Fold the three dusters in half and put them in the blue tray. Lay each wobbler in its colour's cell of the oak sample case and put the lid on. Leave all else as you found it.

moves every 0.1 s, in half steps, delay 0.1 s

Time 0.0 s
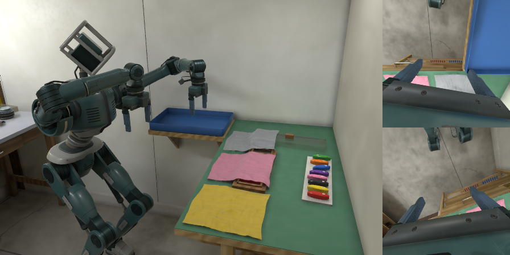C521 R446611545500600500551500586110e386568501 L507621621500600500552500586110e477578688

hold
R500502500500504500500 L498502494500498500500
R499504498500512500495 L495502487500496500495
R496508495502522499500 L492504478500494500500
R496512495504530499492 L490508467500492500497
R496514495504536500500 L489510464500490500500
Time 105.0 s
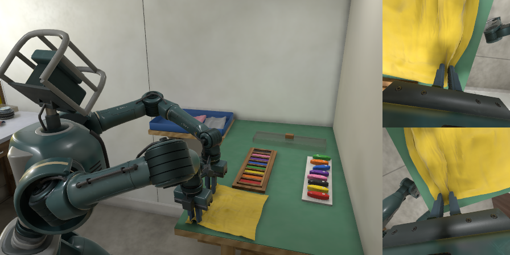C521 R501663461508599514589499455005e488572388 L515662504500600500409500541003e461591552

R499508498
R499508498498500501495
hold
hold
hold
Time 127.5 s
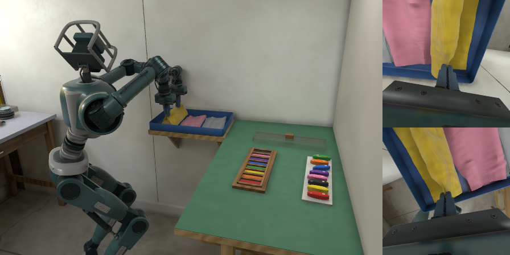C521 R465644672507599514590500456002e463563594 L477645714500600500409500541002e404585729

R482514503499500498500 L478514504
R482512503 L478514504
R482512503500498500500 L478512504500498500500
R483512500 L478512504
R481514501500496500500 L478512504500498500500
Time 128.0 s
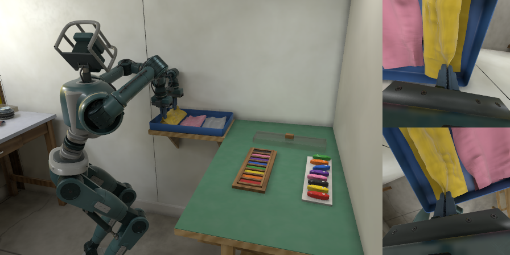C521 R460648673507599514590499457002e462563597 L471648715500600500408500540002e399586733

R482512503 L478514504500496500500
R482512503500498500500 L478512504
R484512502500498500500 L478514504
R484514502 L480514503498498501500
R485518501501498502500 L482518504
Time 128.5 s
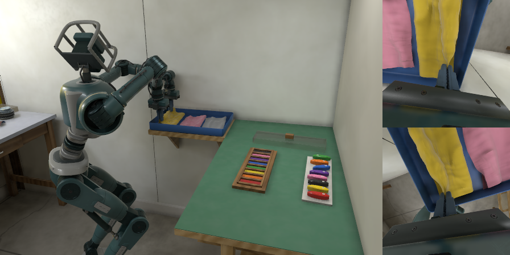C521 R455652673507599514591499459002e460563599 L466652716500600501408500538002e394587736

R492522501 L490522502500498500500
R497524499 L496522501
R500520500 L500518500
R500514500 L500514500
L500508500
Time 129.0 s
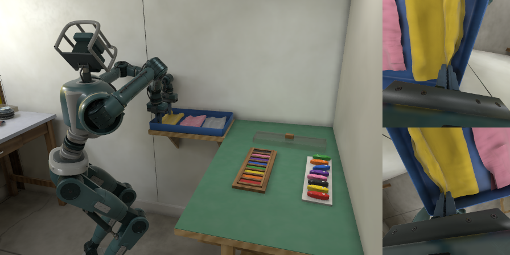C521 R453657673506599514591500460002e460565601 L463657717500600500407500537002e392589737

hold
R500500500
hold
L502500499
R502502499 L502502499
R504506499 L502506499
R504508499 L502508499
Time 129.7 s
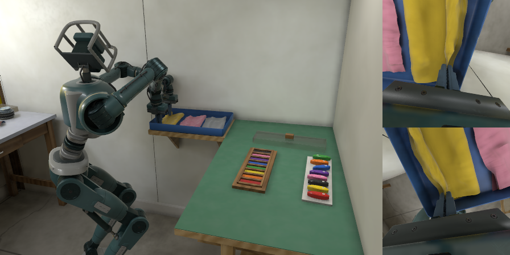C521 R454658673506599514591500460002e461566601 L463658716500600500407500537002e393590737

R502506499 L504506499
R502506499 L504506499
R504506499499498498500 L504506500
R504506499 L503508501
R502506499 L502506499
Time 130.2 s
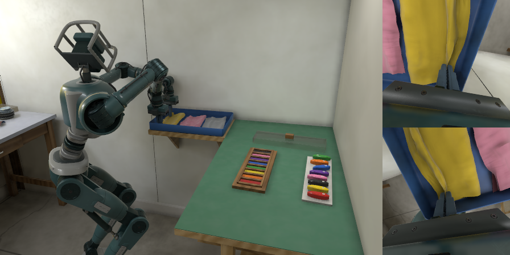C521 R455660673507599514592500460002e461567601 L464660716500600500407500537002e394591737

R502506499 L502506499
R504506499 L504506499
R504508499 L504508499
R504508499 L504508499
R500498500 L500500500
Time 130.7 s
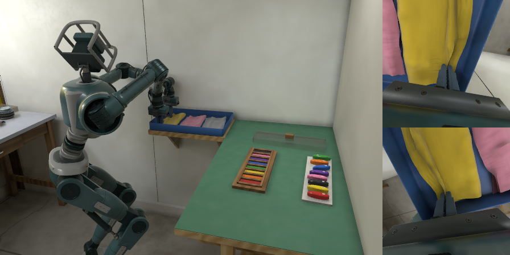C521 R455661673507599514592499460002e461568602 L465661716500600500407500537002e395591736

L498500501
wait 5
R500502500
hold
R500504500 L500502500
R500504500500500500510 L500504500500500500509
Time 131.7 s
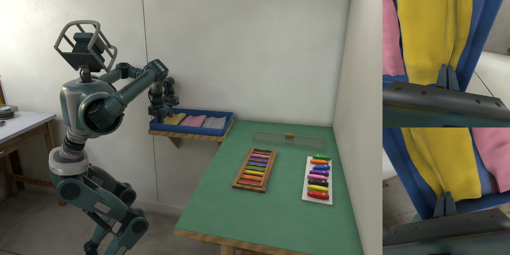C521 R455661673507599514592499460002e461568602 L465661716500600500407500537002e395591736

R504502499500500500508 L504502500
R507504497500500500513 L508502499500500500517
R511504496 L510502498
R512502498500500500513 L510502498500500500509
R512502498 L510502498
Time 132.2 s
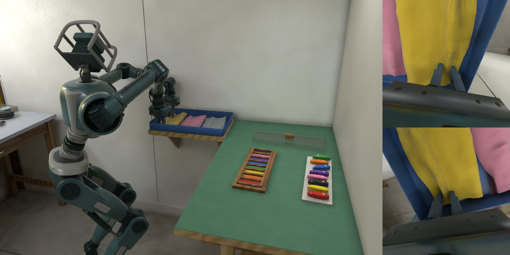C521 R457661672507599514592499460023e462568601 L466661716500600500407500537024e396592736

R512502498498500501509 L509502496500500500509
R512502498 L509502496
R510502498500500500509 L510502498500500500509
R512502498 L510502498
R510502498 L510502498
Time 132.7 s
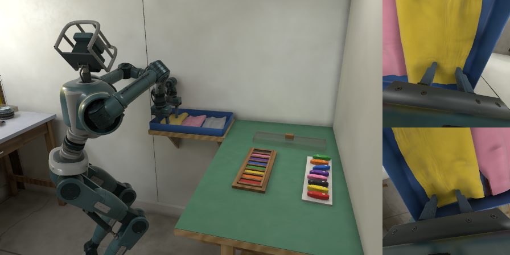C521 R460661672507599514592499461044e463569600 L469661715500600500407500537045e399592734

R507500497
L502500499
hold
hold
R501494502 L500494500
R501486502 L500488500
